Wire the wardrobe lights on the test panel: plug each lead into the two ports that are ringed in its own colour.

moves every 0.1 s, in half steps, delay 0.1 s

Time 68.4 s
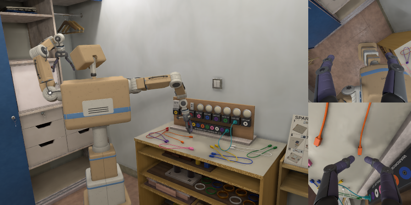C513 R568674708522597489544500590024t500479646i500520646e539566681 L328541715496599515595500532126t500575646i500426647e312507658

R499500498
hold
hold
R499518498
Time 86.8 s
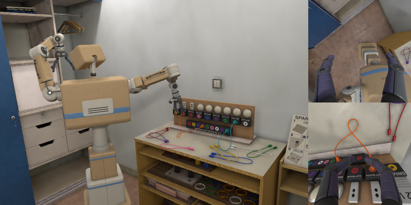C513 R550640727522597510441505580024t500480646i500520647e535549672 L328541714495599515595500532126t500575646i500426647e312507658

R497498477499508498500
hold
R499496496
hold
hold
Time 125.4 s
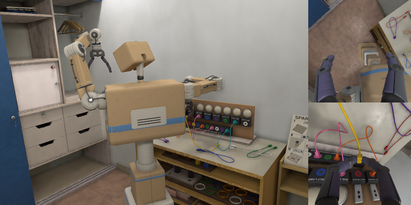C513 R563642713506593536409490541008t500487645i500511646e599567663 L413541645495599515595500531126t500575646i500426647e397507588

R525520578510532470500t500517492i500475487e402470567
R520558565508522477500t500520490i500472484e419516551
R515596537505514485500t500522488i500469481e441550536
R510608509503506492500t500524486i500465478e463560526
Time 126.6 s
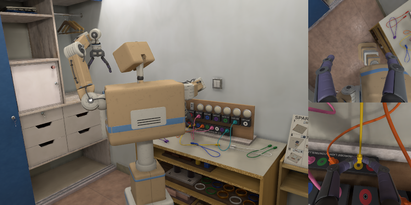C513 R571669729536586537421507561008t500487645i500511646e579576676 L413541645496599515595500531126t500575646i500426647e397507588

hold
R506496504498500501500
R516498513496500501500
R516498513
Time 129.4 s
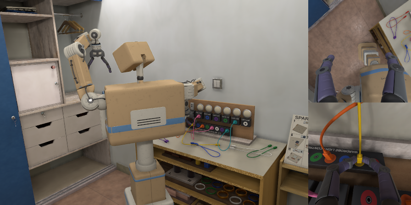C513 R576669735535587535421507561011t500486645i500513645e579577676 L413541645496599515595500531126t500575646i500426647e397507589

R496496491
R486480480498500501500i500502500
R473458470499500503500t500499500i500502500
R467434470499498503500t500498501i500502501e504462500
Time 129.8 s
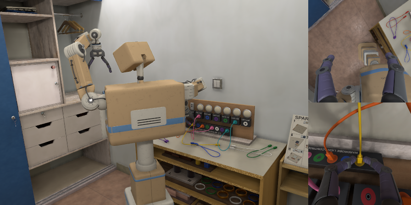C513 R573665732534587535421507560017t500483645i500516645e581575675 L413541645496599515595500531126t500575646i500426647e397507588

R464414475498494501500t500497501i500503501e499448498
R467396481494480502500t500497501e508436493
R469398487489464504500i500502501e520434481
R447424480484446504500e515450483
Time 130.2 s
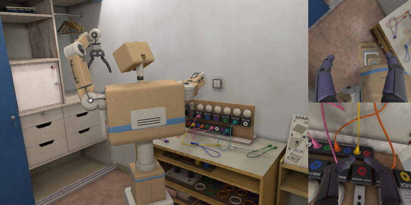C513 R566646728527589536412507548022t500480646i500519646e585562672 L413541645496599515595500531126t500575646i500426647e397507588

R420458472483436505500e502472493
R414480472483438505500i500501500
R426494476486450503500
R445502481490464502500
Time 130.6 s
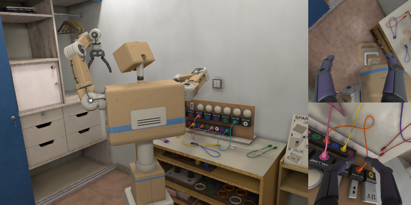C513 R549641723509594533400508506023t500480646i500520647e584558672 L413541645496599515595500531126t500575646i500426647e397507588

R466502485494476502500
R483500490
R496496495498496501500
R499496498
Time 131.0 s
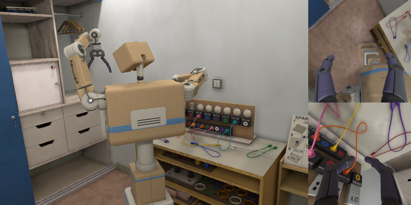C513 R545642721505595531400507494024t500480646i500520647e584558672 L413541645496599515595500531126t500575646i500426647e397507588

hold
B499500500
B495497500
B486491500
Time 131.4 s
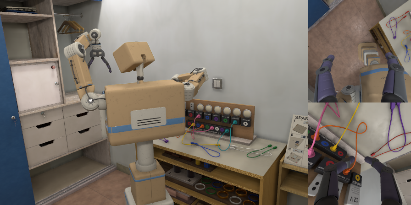C513 R545642721505595531400507494024t500480646i500520647e584558671 L413541645496599515595499531126t500575646i500426647e397507587

B475484501
B466479501
B459474501
B453471501
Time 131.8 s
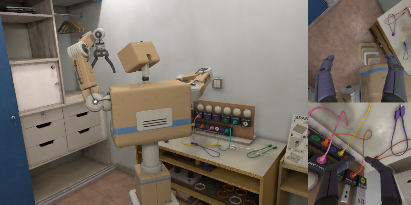C513 R557641710505595531400507494024t500480646i500520647e597558661 L426541634496599515595499531126t500575646i500426647e410507576

B450469501
B449468500
B450469500
B454472501
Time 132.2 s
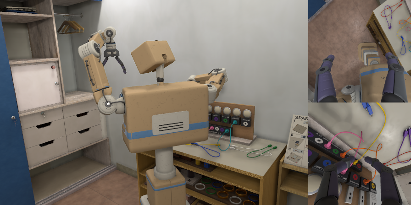C513 R577642694505595531400507494024t500480646i500520647e616558646 L445541618495599515595500532126t500575646i500426647e429507561

B459475501
B467479501
B477486500
B487492500
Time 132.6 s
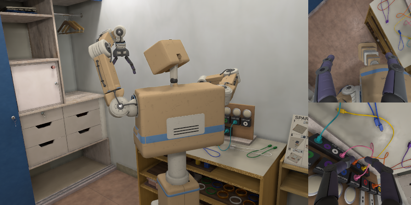C513 R590642683504595531400507494024t500480646i500520647e628558635 L459541606495599515595500532126t500575646i500426647e442508550

hold
hold
hold
hold
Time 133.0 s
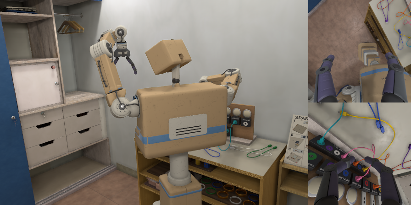C513 R590642683505595531400507494024t500480646i500520647e629558634 L458542607496599514595499532126t500575646i500426647e443507549

hold
hold
hold
hold
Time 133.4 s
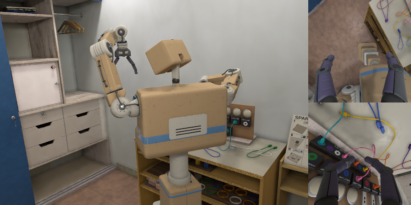C513 R591642683505595531400507494024t500480646i500520647e629558634 L459541606496599515595500532126t500575646i500426647e443507549

hold
hold
R476514488496490501500t500505500i500495500
R451534481493476505500
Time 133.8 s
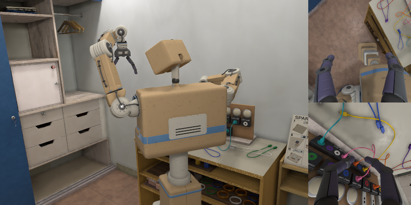C513 R587644682502596530401506488020t500482646i500518647e629559635 L459541606495599515595500532126t500575646i500426647e443507549

R429552474491454504500i500495500
R418564472491432504500t500505500i500495500
R425582474493428505500i500495500
R442590480495438504500t500504500i500495500e468550517
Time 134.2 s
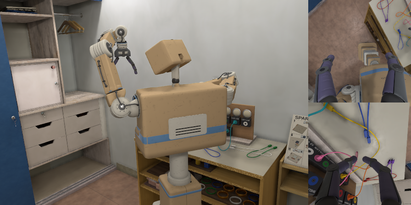C513 R573658677490597522413502450009t500487646i500513647e623566638 L459541606496599515595500532126t500575646i500426647e443507549

R466580485497462503500t500506498i500491497e473542513
R486566491499484503500t500501500i500499500
R499542496501496502500t500506498i500490496
R501524497t500498501i500501501
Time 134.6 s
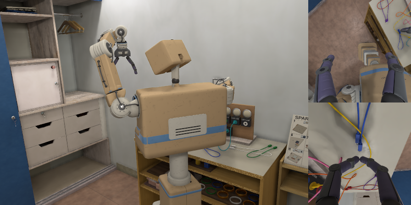C513 R568673675485597518424500435000t500491645i500508645e619574640 L459541606496599515595500532126t500575646i500426647e443507549

R501512497i500502501
R499504498t500498501
R499500498
hold
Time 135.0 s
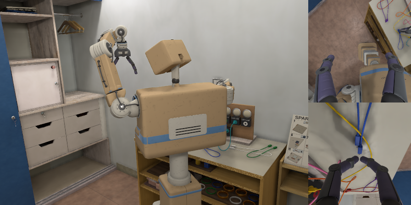C513 R568675675484597518424500435003t500490646i500509646e618575640 L459541606496599515595500532126t500575646i500426647e443507549

hold
R502510493500504500500
R504524490500508500500
R503524492500508500500
R502516493500506500500t500494500i500506500
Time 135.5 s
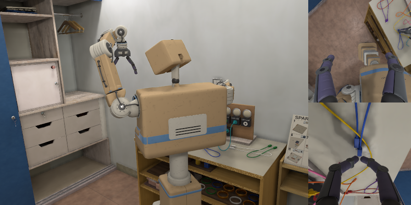C513 R568678674485597519421500438003t500490646i500509646e618578640 L459541606496599515595500532126t500575646i500426647e443507549

R500506496503504501500t500491500i500509500
hold
R500496496500500500500
hold
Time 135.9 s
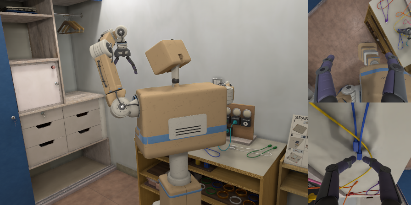C513 R569680674485597520420500440020t500481646i500517646e618579640 L459541606496599515595500532126t500575646i500426647e443507549

hold
R499498498
R499508498
R499518498
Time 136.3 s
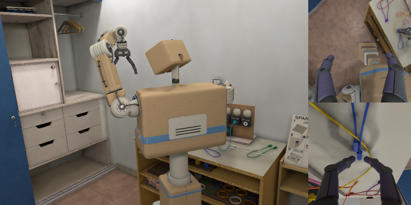C513 R569682674485597519420500440021t500481646i500518646e618580640 L459541606496599515595500532126t500575646i500426647e443507549

R501518497
R499512498
hold
hold
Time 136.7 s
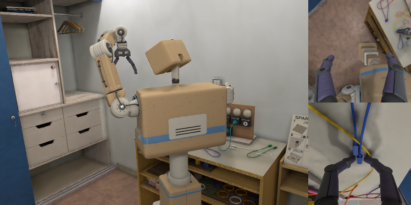C513 R569684674485597519420500440021t500481646i500518646e617582640 L459541606496599515595500532126t500575646i500426647e443507549

Rt500504500i500496500
hold
Rt500505500i500496500
Rt500505500i500496500
Rt500505500i500495500
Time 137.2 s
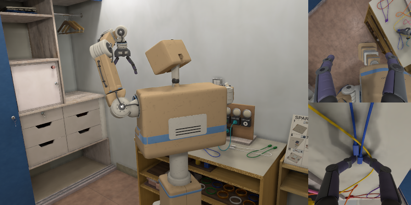C513 R569684674485597520420500440014t500485646i500515646e617582640 L459541606496599515595500532126t500575646i500426647e443507549

Rt500501500i500499500
Rt500510496i500486494
Rt500519490i500472485
Rt500526485i500463476
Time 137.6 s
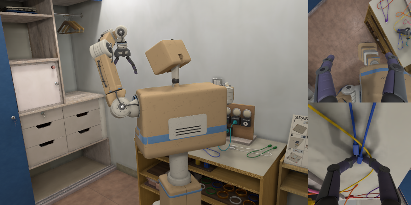C513 R569684674485597520420500440009t500487646i500512646e617582640 L459541606496599515595500532126t500575646i500426647e443507549

Rt500523487i500467480
Rt500517492i500474487
Rt500511496i500483493
hold
R498494494
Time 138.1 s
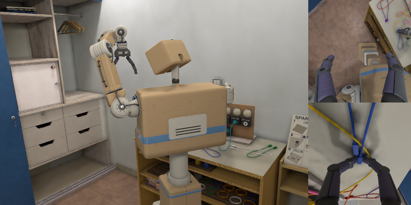C513 R569684674485597519420500440008t500488645i500512646e617582640 L459541606496599515595500532126t500575646i500426647e443507549

R489480478500492500500i500482492
R476466460499480503500
R463470439499464503500
R457486429500454500500e487484505
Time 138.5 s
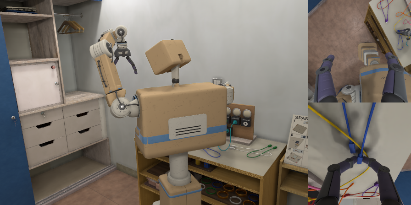C513 R565680668482597518427499432008t500488646i500512646e619579640 L459541606496599515595500532126t500575646i500426647e443507549

R462506438501462497500e477500507
R472518455502476499500e476514505
R482520471500488500500
R491514482
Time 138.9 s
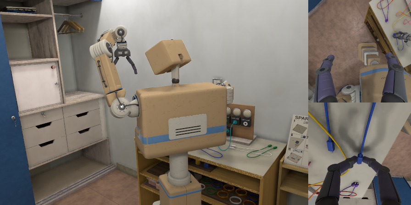C513 R557683656479597514445500416008t500488646i500512646e615580641 L459541606496599515595499532126t500575646i500426647e443507549

R496506491
hold
hold
hold
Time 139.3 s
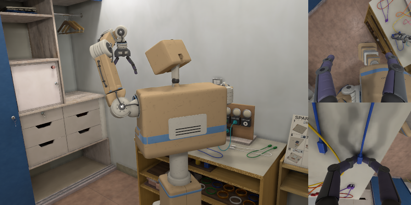C513 R557684655479597513445500416008t500488646i500512646e614581641 L459541606496599515595500532126t500575646i500426647e443507549

hold
hold
R502498499
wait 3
R499498498t500506497i500490496
Rt500499500i500499500
R499494498t500498500i500502500
R501488497t500496500i500504500
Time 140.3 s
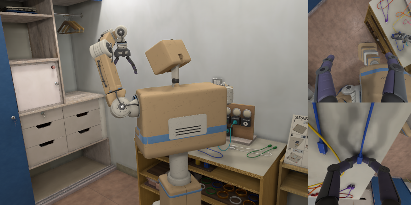C513 R557684656479597513445500416010t500486646i500513647e614581641 L459541606496599515595500532126t500575646i500426647e443507549

R501478497t500493500i500508500
R503468497t500498500i500502500
R513456490498504501500t500497500i500504500
R533450480494510502500
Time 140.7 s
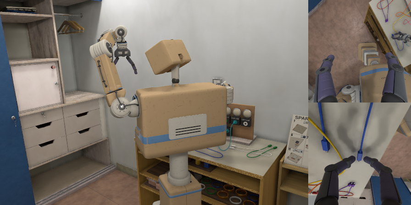C513 R558679655479597513445500416020t500481646i500518647e617577641 L459541606496599515595500532126t500575646i500426647e443507549

R567454467489526504500t500498500
R596464455483544507500
R612470447479556506500
R620472444479562506500e613490423
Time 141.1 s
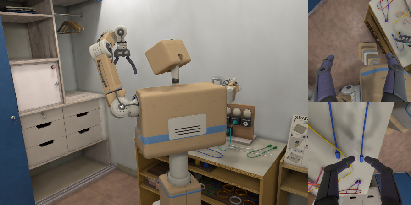C513 R577670647478597509424489436024t500480646i500520646e638573631 L459541606496599515595499532126t500575646i500426647e443507549

R619472442481564506500e610496403
R615474442482562503500e600510389
R617472443483564500500
R617472443483566500500
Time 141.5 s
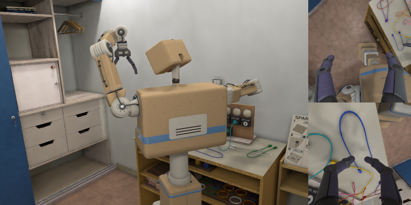C513 R599665636478597507405481474024t500480646i500520646e661575606 L459541606496599515595500532126t500575646i500426647e443507549

R604476448487562499500
R590480456488554496500
R567484467491538495500
R541490479494524496500
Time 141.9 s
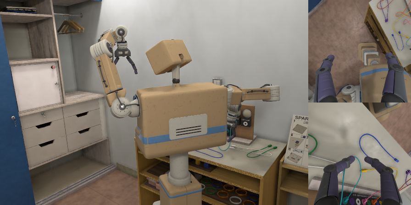C513 R620660626481598507404480517024t500480646i500520646e669579584 L459541606496599515595500532126t500575646i500426647e443508549

R522494489497512497500e503494486
R507496495499504498500
hold
hold
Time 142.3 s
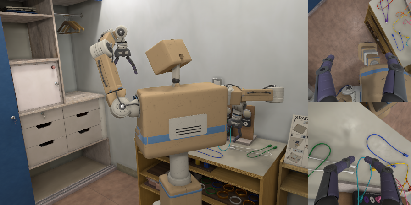C513 R625660625483598506405482525024t500480646i500520646e669578581 L459541606496599515595500532126t500575646i500426647e443507549

hold
hold
R497496499
hold
hold
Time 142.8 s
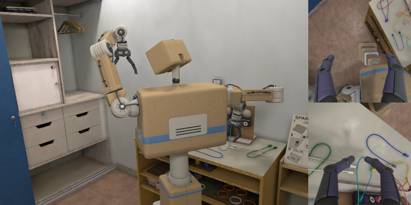C513 R624660625483598506405482525024t500480646i500520646e669578582 L459541606496599515595500532126t500575646i500426647e443507549

hold
B501501500
B505503500
B511506500
B517510500
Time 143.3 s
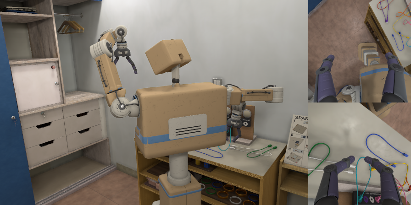C513 R623660626483598506405482525024t500480646i500520646e667578584 L458541607495599515595500532126t500575646i500426647e441507551

B522514500
B527517500
B531519500
B537523500
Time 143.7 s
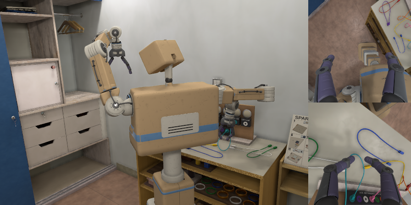C513 R612660635483598506405482525024t500480646i500520646e657578592 L447541616496599515595500532126t500575646i500426647e431508559

B541525500
B544527499
B546528499
B548529500
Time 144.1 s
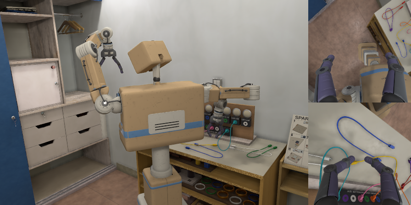C513 R593660651483598506405482525024t500480646i500520646e640578606 L428541632496599515595500532126t500575646i500426647e414507574

B548530500
B550531500
B551531500
B550530500
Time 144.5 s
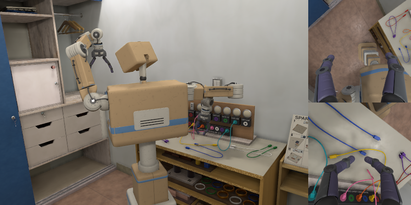C513 R574660667483598506405482525024t500480646i500520646e621578622 L409541648496599515595500532126t500575646i500426647e395507590

B548530500
B546528500
B544527499
B541525499
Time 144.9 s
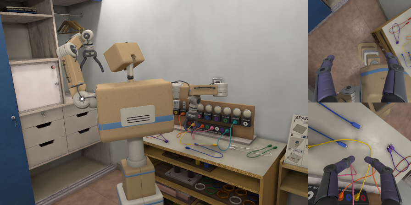C513 R559660680483598506405482526024t500480646i500520646e603578636 L393541661496599515595500531126t500575646i500426647e377507605

B536522500
B532520500
B527517500
B523514500
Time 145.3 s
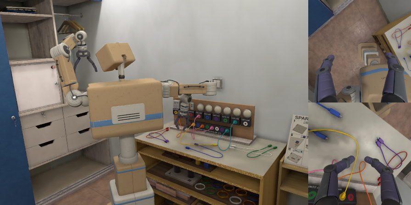C513 R545660691483598506405482526024t500480646i500520646e591578646 L380541673496599515595500531126t500575646i500426647e365507615

B517510500
B511507500
hold
hold
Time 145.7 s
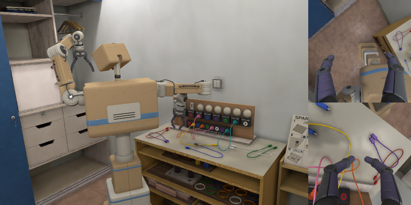C513 R541660694483598506405482526024t500480646i500520646e586578650 L376541676496599515595499531126t500575646i500426647e360507619

hold
hold
hold
hold
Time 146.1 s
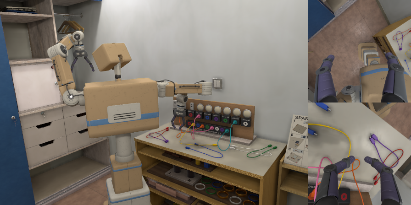C513 R541660694483598506405482526024t500480646i500520646e586578651 L376541676495599515595500531126t500575646i500426647e360507619

hold
hold
R522492485502506499500t500502500i500498500e504494477
R548486474501514497500t500505500i500495500e507484448 L499498496
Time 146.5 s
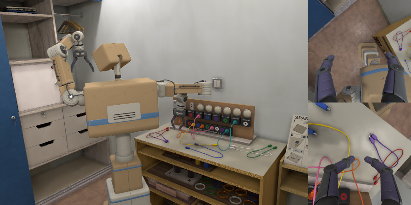C513 R543659693483598507405482527023t500480646i500520646e586577648 L376541676496599515595500531126t500575646i500426647e360507619

R574482460500536496500e504468423 Le501500504
R593480452501558491500t500505500i500495500e497454411
R603478446499570487500t500505500i500495500e491440413
R612476445499576486500t500505500i500495500e486446417
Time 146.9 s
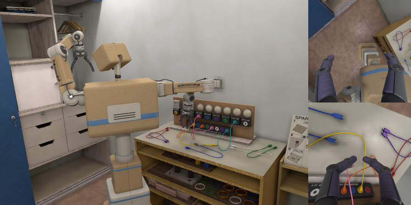C513 R565655683494599511425488565010t500487646i500513647e586568630 L376541676496599515595500532126t500575646i500426647e360507619

R610474448500576483500t500502500i500498500
R610476446499576481500t500506498i500491497
R608478446497570482500t500501500i500499500e484458470
R610480446496568480500t500506498i500492497e487462484
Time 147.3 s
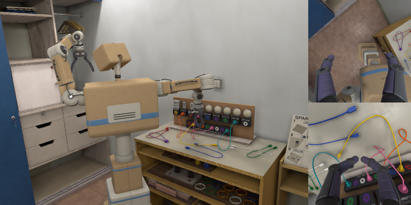C513 R587651673511599509464495593000t500492645i500508645e582560618 L376541676496599515595500532126t500575646i500426647e360507620

R602502449496564480500t500498501i500502501
R596532453495562483500
R565570468496540489500
R530598484498516494500i500501501
